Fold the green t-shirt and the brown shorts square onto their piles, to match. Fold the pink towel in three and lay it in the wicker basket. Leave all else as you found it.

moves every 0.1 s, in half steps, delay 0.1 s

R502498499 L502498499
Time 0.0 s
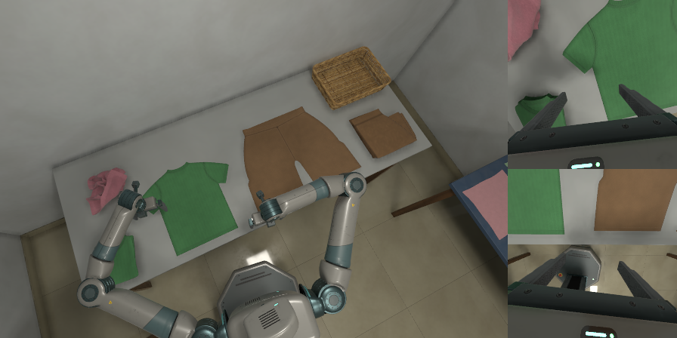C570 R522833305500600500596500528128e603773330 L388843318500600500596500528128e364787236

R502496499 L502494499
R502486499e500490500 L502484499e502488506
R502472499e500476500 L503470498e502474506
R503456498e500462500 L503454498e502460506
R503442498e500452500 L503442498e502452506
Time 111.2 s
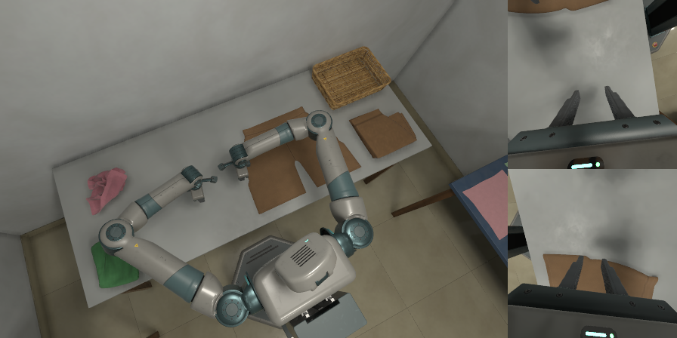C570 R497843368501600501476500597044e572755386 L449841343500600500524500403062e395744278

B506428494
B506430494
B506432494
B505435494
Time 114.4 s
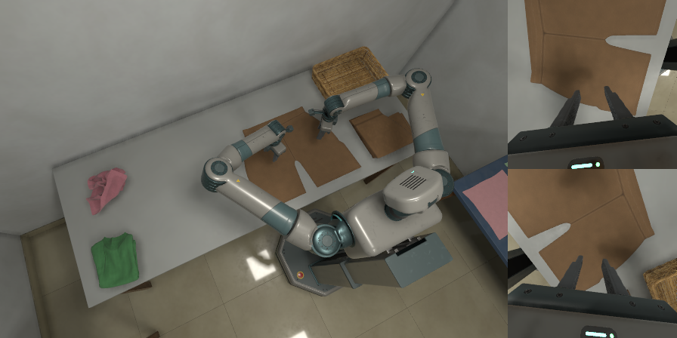C570 R596833419500600501525499597047e678749432 L530837389501600500568500426059e474742330

R553468508500538500500 L504486485498454501500
R555470507500536500500 L502488486500454500500
R553470508500536500500 L502488486500454500500
R555470507498536501500 L502488486500452500500
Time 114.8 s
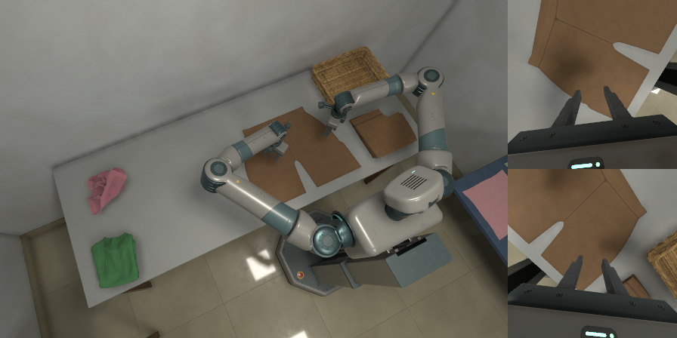C570 R605828420500600501546499589047e688746431 L531835387500600500585500448056e473741329

R553470508498538501500 L505486486500452500500
R555470507500538500500 L505486486500454500497
R553468508500538500500 L505486486500454500500
R552468506500536500503 L502488486500454500500e499492496
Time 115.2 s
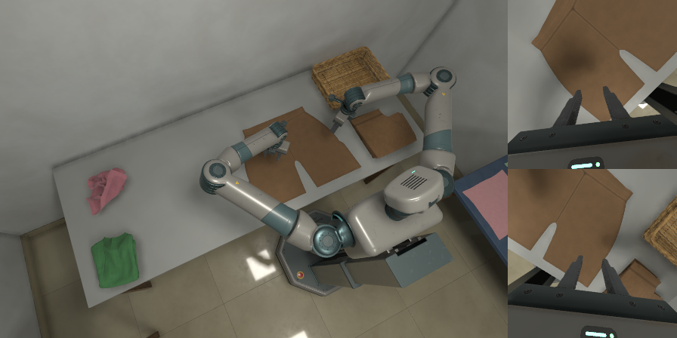C570 R613824422500600500562500578047e696744430 L531833385500600500595500470053e473740328

R552470506499536498500 L502488486500454500500e499490496
R555470507499538498500 L504488485500454500500e499490496
R555470507500538500500 L504488485500454500500e499492496
R555470507500538500500 L504488485500452500500
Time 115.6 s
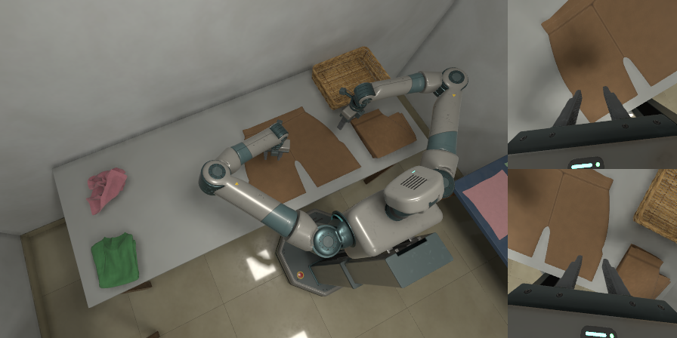C570 R622819423500600500578500562050e705742427 L531831383500600500600500497053e472738327

R553470508500536500500 L502486486500452500500
R549470506500534500500e545486480 L504486485500452500497
R535480504500524500500e527488485 L502488486500454500500
L502488486500456500500
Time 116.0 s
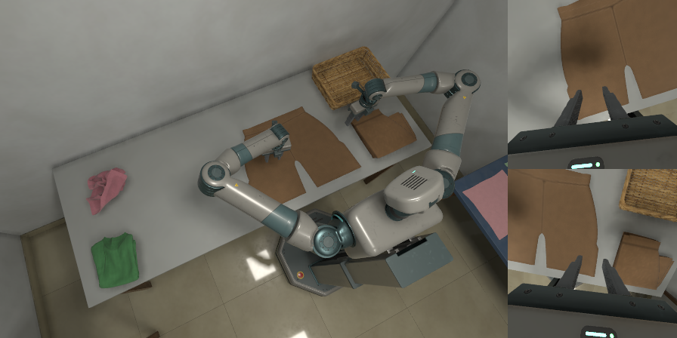C570 R631814425499600500589501545050e715740423 L532829381500600500597500525050e472737325

R506496498 L500492490500470500500
L501494494500484500500
L500498497
hold
